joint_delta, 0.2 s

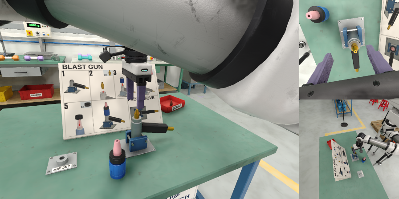R joints -75 107 84 126 73 84 -141, 617 60 194, 1 -1 -100, 100 0 1, 68. Torso joints 652. Base. Camera 218 242 373, 80 -47 -37, -49 -87 6

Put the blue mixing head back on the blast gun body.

R436497491532500499503500 B500500500
